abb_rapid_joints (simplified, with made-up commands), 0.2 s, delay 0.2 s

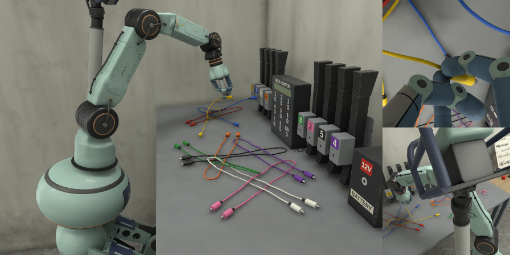R joints -34 18 84 -23 64 76, 485 240 110, 21 -15 -97, 80 -54 26, 13, tips 0 29 103, 8 -1 135, -7 -1 135. Torso joints 140. Base. Camera 197 -1059 447, 9 94 -33, 99 -12 -6
MoveAbsJ [-33.7,18.4,83.8,-22.7,64.2,76.4], v10, fine, tool0;
g_MoveTo 13.5;
Set_thumb [0.0,28.6,102.8];
Set_index [7.9,-1.0,135.0];
Set_middle [-7.5,-1.4,134.9];
Set_torso [139.7];
Set_base [0.0,0.0,0.0];

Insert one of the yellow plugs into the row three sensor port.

MoveAbsJ [-34.2,27.6,68.2,-16.4,65.5,46.0], v400, fine, tool0;
g_MoveTo 16.4;
Set_thumb [0.0,28.7,102.7];
Set_index [-9.1,-2.9,124.2];
Set_middle [10.2,-3.3,123.1];
Set_base [-0.1,0.0,0.0];
